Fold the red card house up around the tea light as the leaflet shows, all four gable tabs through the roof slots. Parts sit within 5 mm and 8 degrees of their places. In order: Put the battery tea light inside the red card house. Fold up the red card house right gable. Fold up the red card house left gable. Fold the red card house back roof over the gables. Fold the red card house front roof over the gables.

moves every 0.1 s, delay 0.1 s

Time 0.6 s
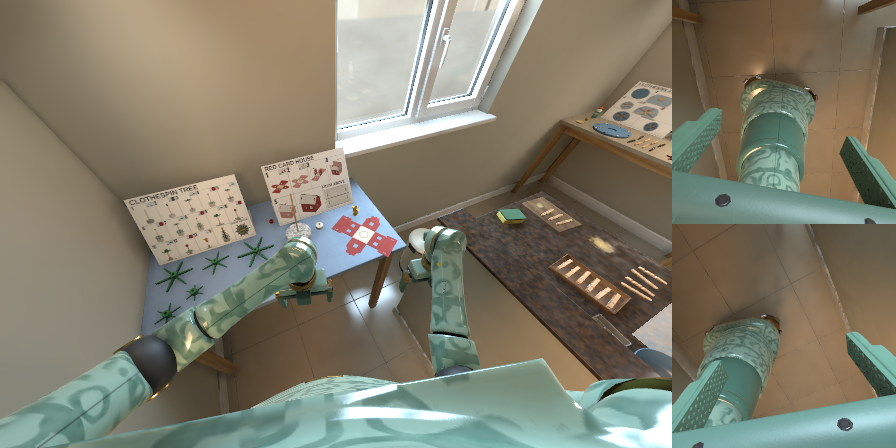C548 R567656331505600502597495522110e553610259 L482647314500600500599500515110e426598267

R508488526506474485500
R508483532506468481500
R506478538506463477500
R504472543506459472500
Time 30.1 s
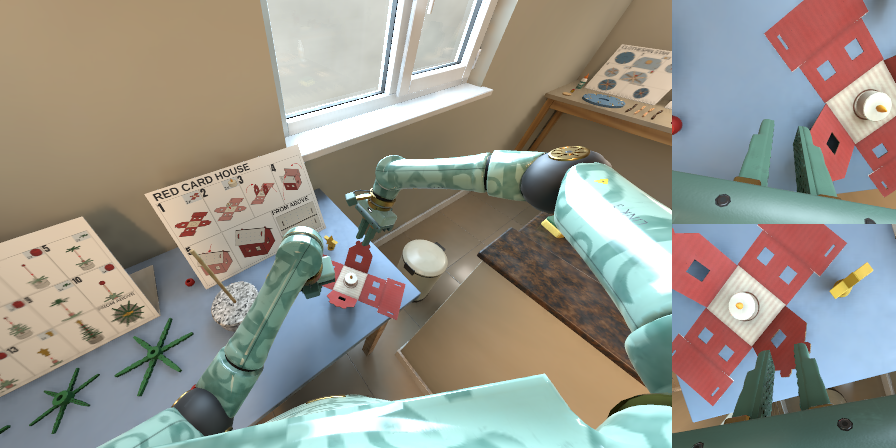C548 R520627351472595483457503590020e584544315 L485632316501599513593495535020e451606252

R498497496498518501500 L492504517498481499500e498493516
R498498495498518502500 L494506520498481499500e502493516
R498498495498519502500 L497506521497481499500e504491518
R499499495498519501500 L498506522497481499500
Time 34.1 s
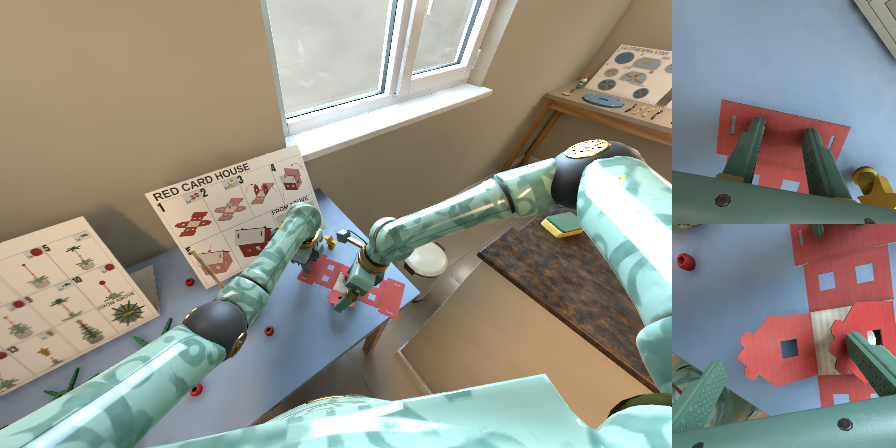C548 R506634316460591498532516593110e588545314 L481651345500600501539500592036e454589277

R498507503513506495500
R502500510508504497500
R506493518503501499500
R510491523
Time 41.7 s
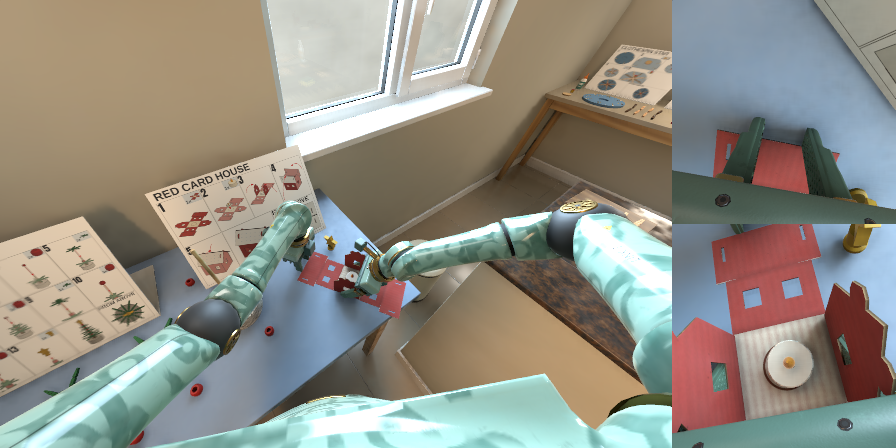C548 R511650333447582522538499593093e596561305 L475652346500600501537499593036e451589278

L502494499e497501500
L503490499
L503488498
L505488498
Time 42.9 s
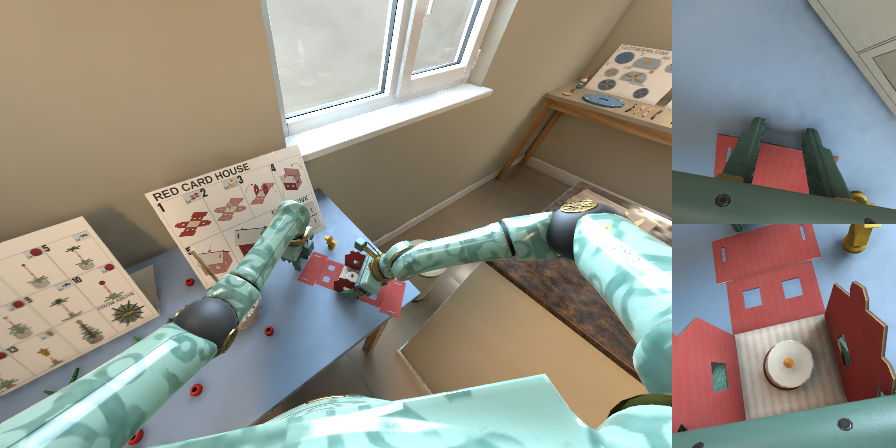C548 R511650333447582522538499593093e596561305 L474651346500600500537500593036e450589278

L504486498
L507476497500500498500
L512469496499500497500
L516467494497500494500
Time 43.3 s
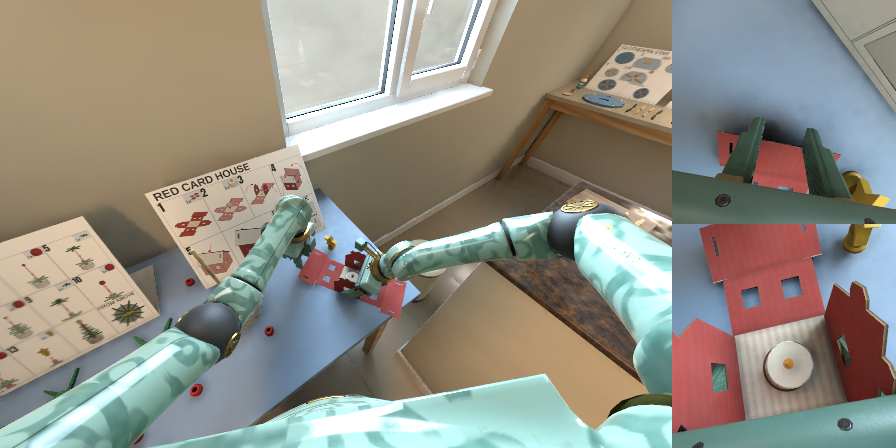C548 R511649333446581522538500593093e596561305 L477643345501600500537499593036e452590277

L520469492496500492500e510498500
L524474491496500491500e505498501
L527478490496500491500e502497501
L528484489496500491500e501498501
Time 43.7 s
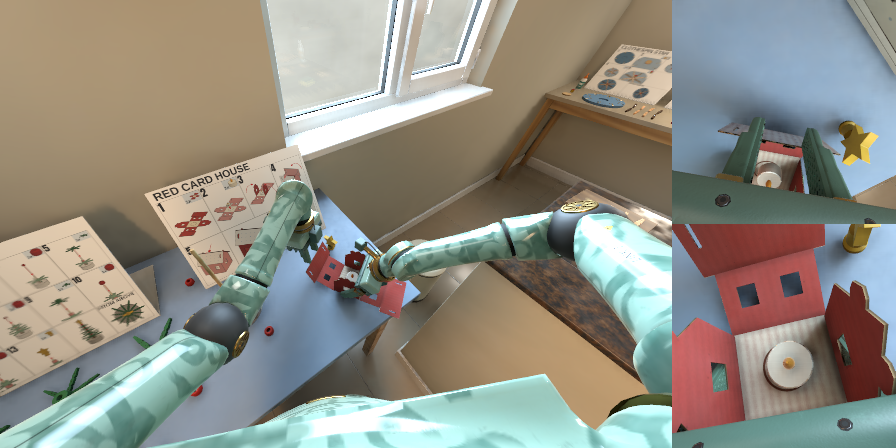C548 R511649333446581522538499593093e596561305 L486632342513599496537499593036e455590277

L528488489496500491500e500498501
L525492489496500492500e498499501
L524493490497500492500e497499502
L523496491497500492500e496499501
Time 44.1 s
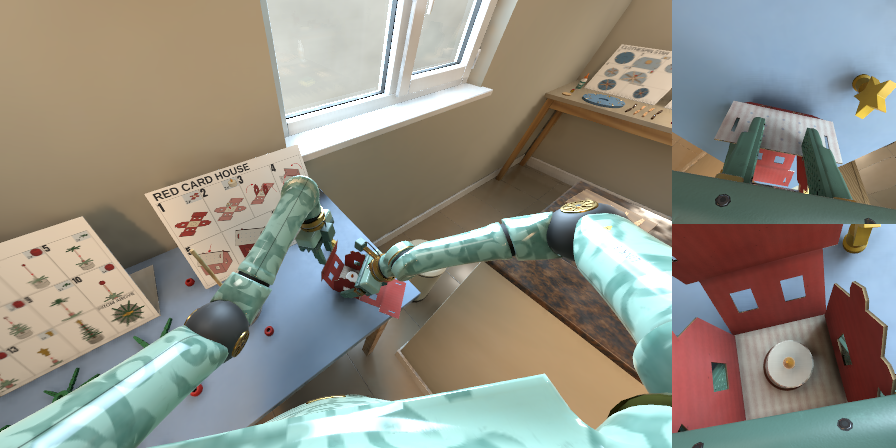C548 R511650333447581522538499593093e596561305 L497628337524597491537499593036e454589277

L522498491497500492500
R499502500 L517501493
L513502495499500497500
L509503496
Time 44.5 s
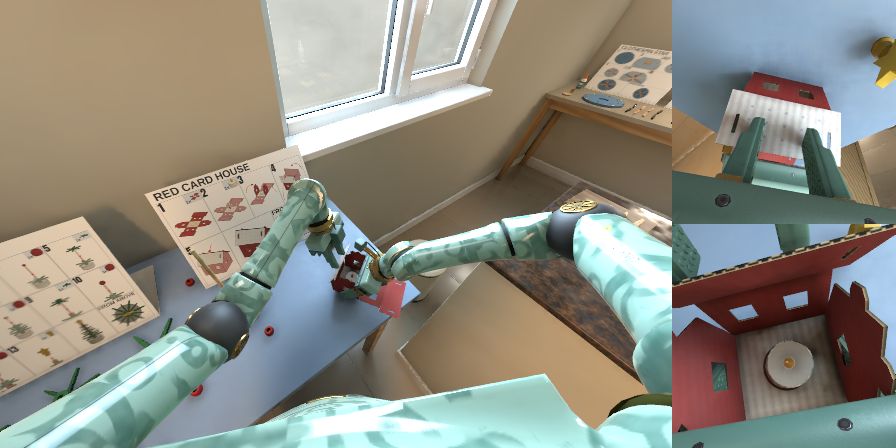C548 R511650333447582522538499593093e596561305 L504628334531594488537499593036e455589277

L506503497
R499502500499500500500 L504503498
L503502499
hold
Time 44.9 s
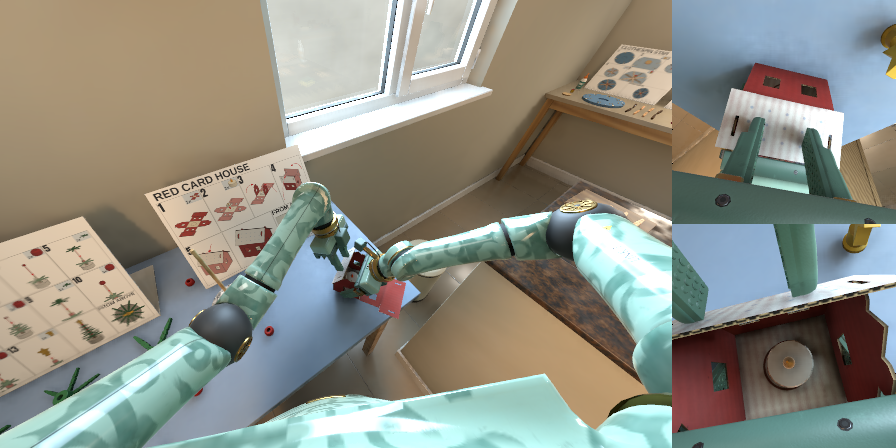C548 R511650333447582522538499593093e596561305 L506629334532594488537499593036e456590276

L501500500
hold
hold
hold
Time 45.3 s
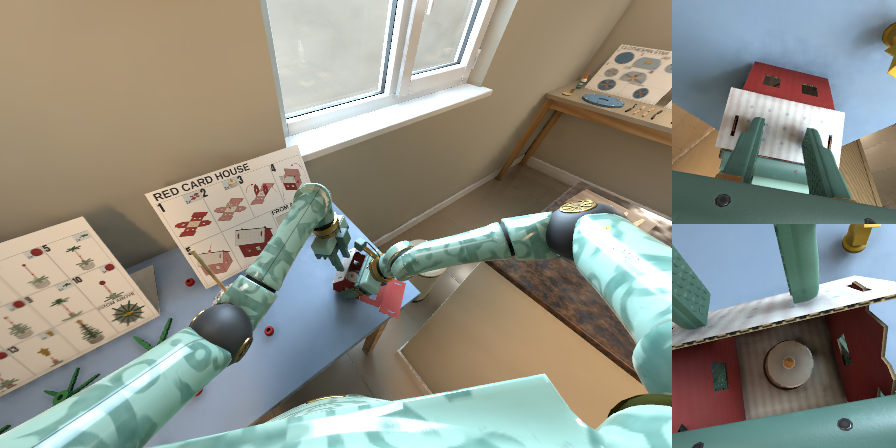C548 R511650333447582522538499593093e596561305 L507629333532594488537499593036e457590276

L503503499
L505505498
L504504498
hold
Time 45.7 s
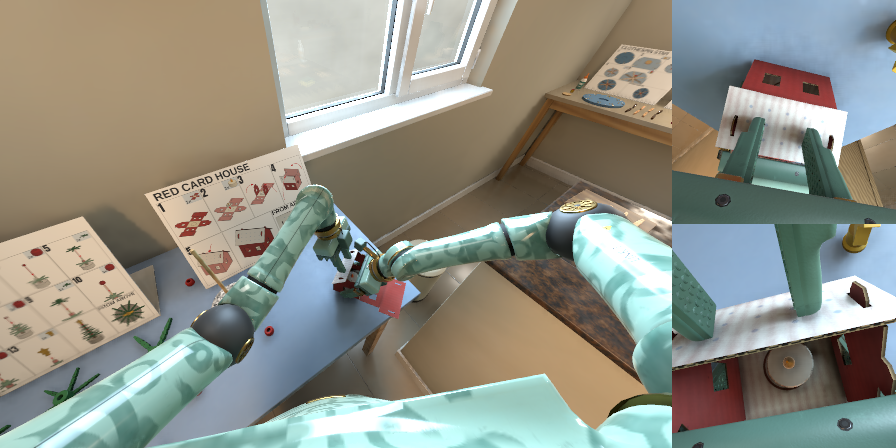C548 R511650333447582522538499593093e596561305 L508630333532594488537499593036e457590276

hold
R499502500499500500511
hold
hold
L501501500
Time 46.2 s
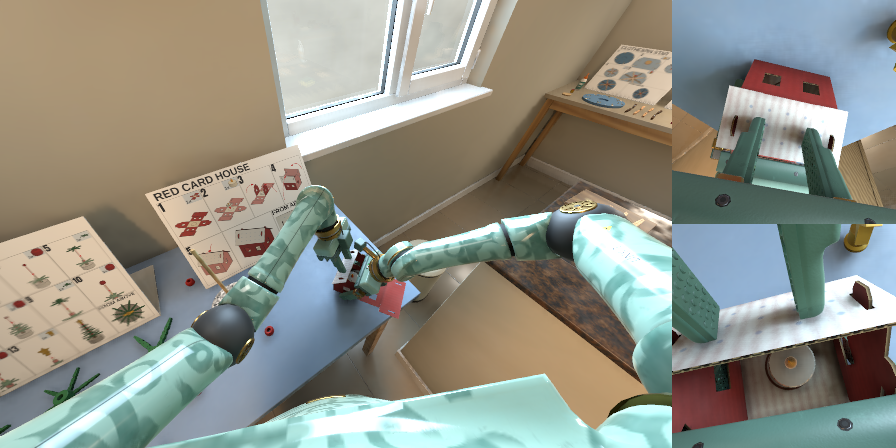C548 R511650332447582522538500592103e596562305 L508630333532594488537499593036e457590276

R505501499
R513498496499500499500 L500501500
R522495492498500498500 L499501500
R529491489498499498500 L499501500500500500500
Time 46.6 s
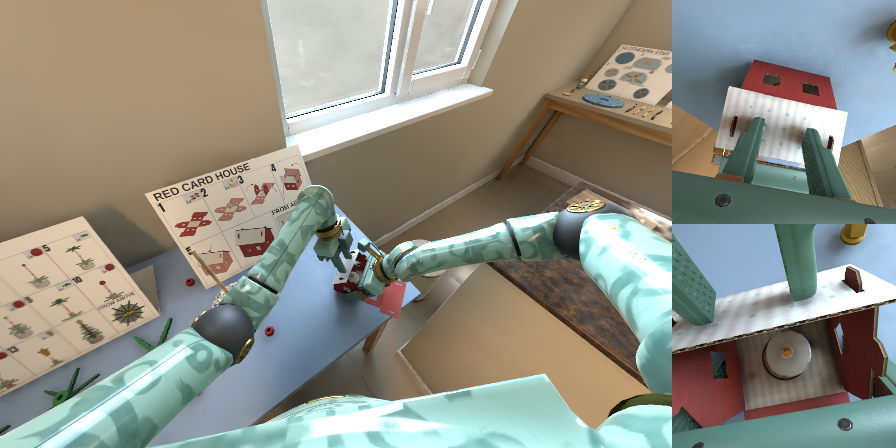C548 R516649331448583521538500592104e600559304 L508630333532594488537499593036e457590276

R529490488499499498500
R525491490499499498500e517484494
R517494493e510487497
Re504494499 L500500500
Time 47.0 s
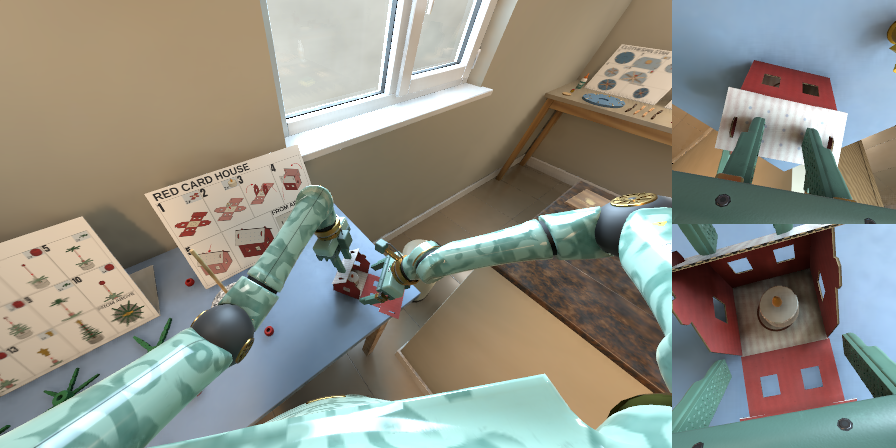C548 R526645327450584520537500593104e607553301 L508630333532594488537499593036e457590276

R501499499500500499500
hold
hold
hold
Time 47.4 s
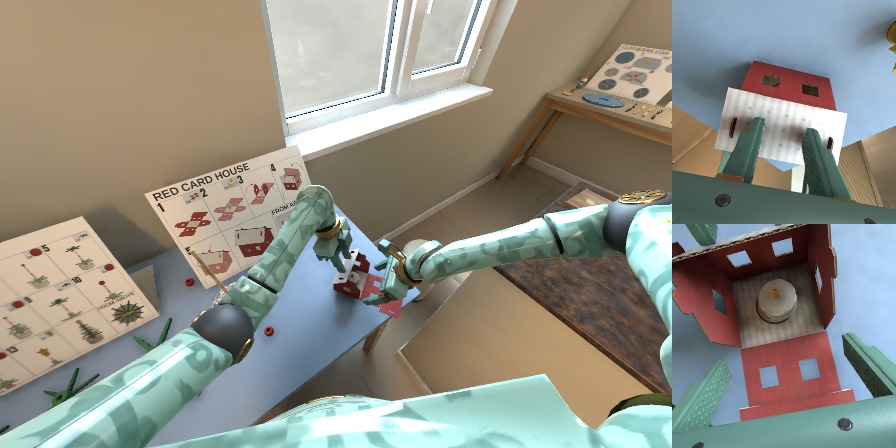C548 R527645326451585520537500593104e608553301 L508630333532594488537499593036e457590276

R500500499500500500460
R500500499500500500460
R500500500500500500464
hold
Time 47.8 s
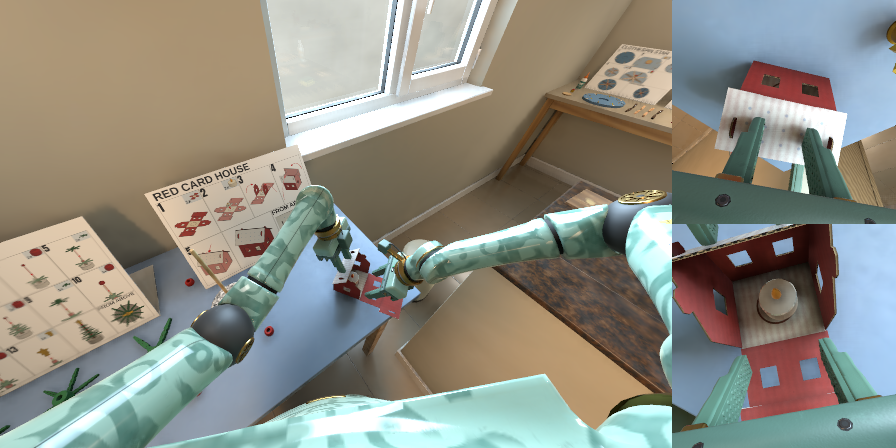C548 R527645326451585520537500593051e608553301 L508630333532594488537499593036e457590276

hold
hold
R497501501500500501500
R491503504501500502500
R485504506501500503500
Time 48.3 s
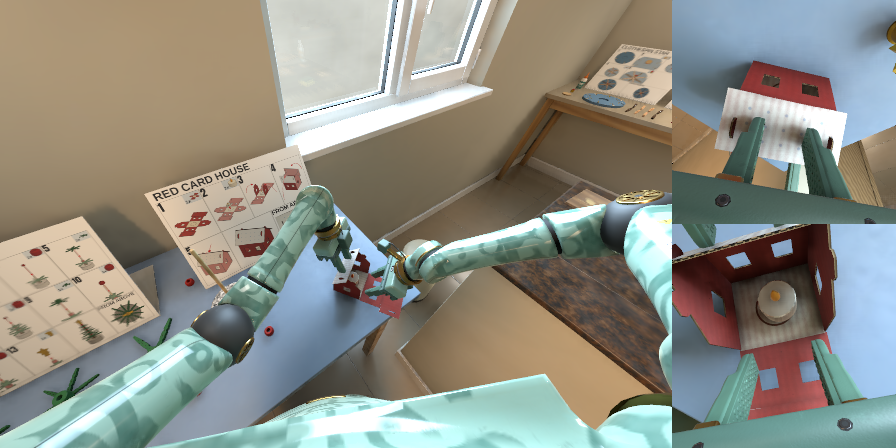C548 R525646327449584520537500593051e606554301 L508630333532594488537499593036e457590276

R482505508501500502500
R480504508501500502500
R480503508
R483503506
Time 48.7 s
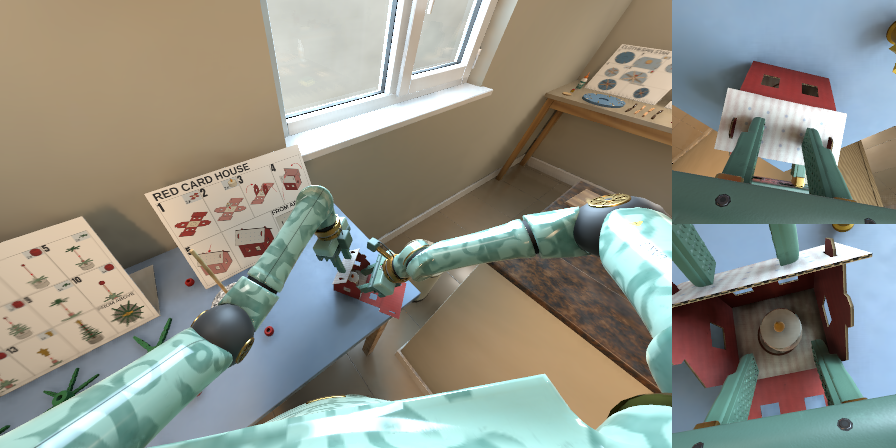C548 R517648331447582521537500593051e601557304 L508630333532594488537499593036e457590276

R486502505
R491501503
hold
hold
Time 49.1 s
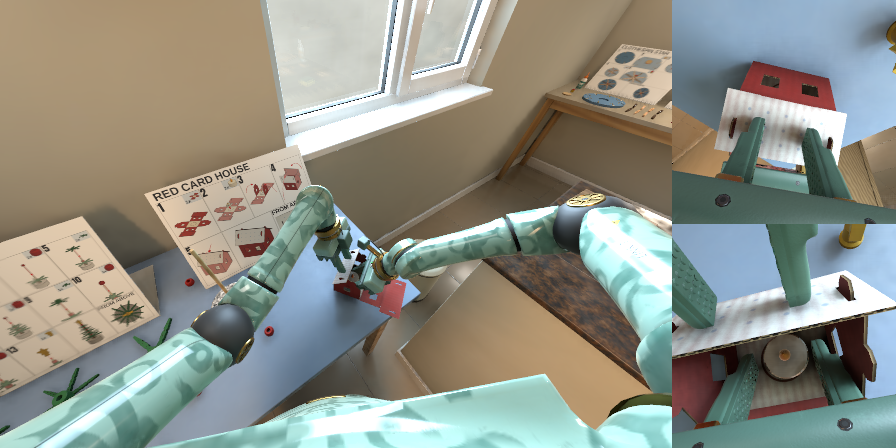C548 R513648332447582521537500593051e597559306 L508630333532594488537499593036e457590276

R500500500
hold
R500500499500500500497
R500499498500500500496
hold
R499500499500500500497
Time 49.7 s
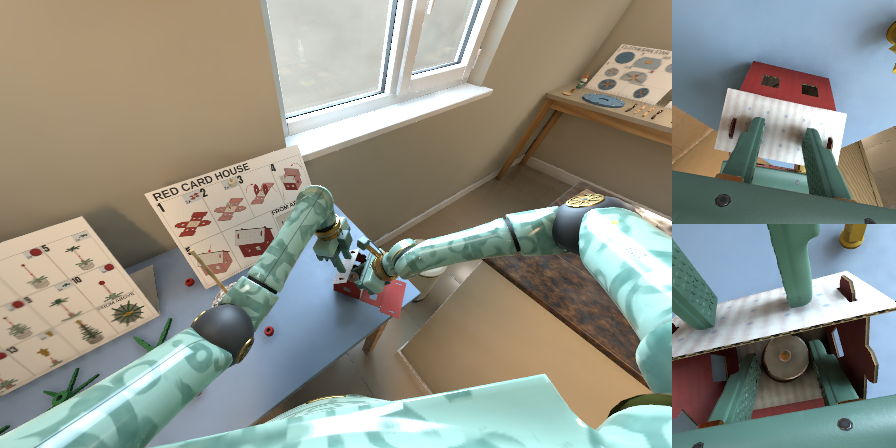C548 R513648332447582521537500593047e597559305 L508630333532594488537499593036e457590276

hold
R500500500500500500497
hold
R500499499500500500497
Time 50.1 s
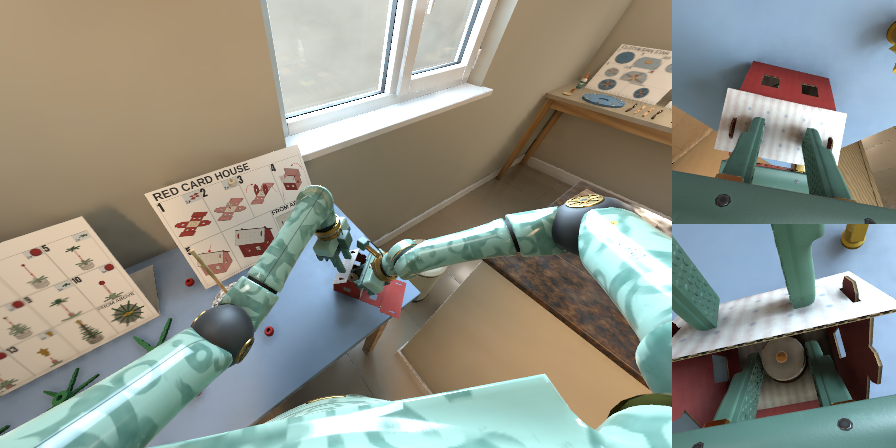C548 R513648332447582521537500593040e597559305 L508630333532594488537499593036e457590276

hold
R500499500500500500497
R500500500
hold
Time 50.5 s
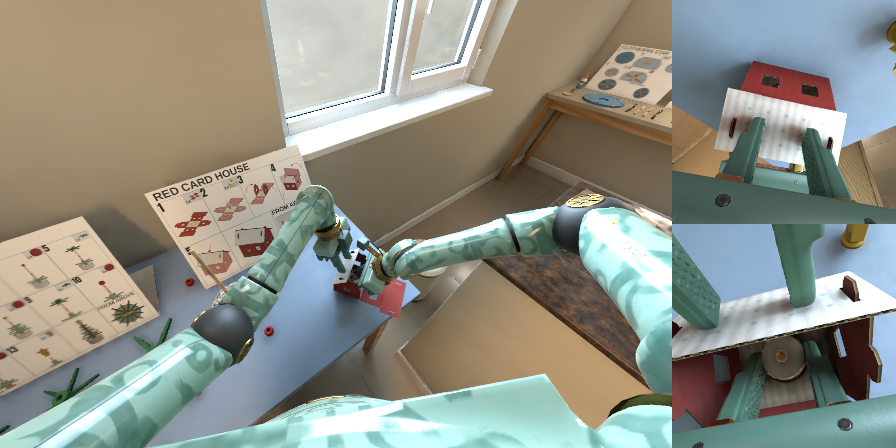C548 R513648332447582521537500593036e597559306 L508630333532594488537499593036e457590276

hold
R500500499500500500513
hold
hold
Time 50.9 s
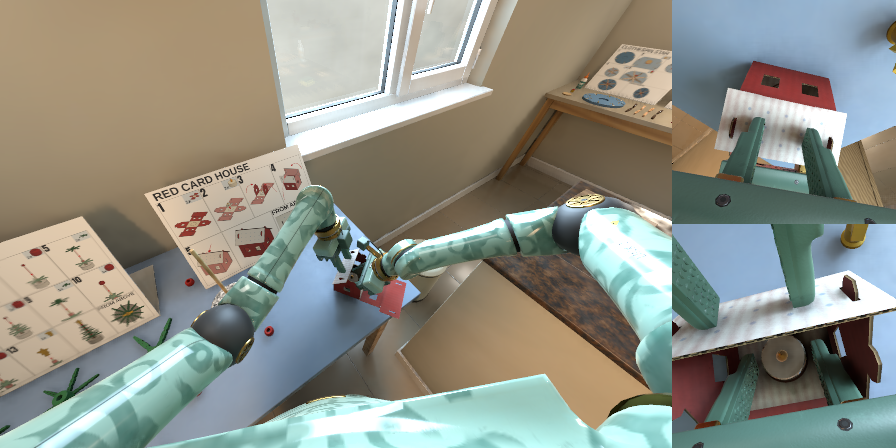C548 R513648332447582521537500593049e597559305 L508630333532594488537499593036e457590276

R500499500
R504498498
R511497495
R521495492
R531493488
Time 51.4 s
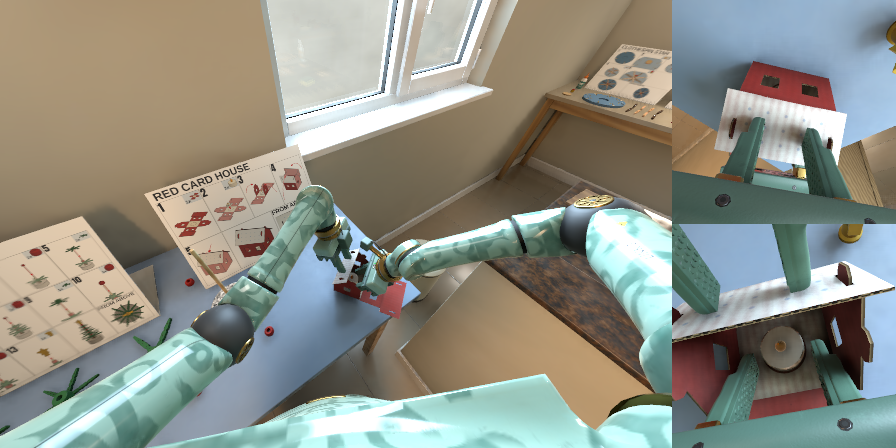C548 R517647330447582521537500593049e601558303 L508630333532594488537499593036e457590276

R537492485499500498500
R538493485497499493500
R534495486495499487500
R529496489494500484500e502479504
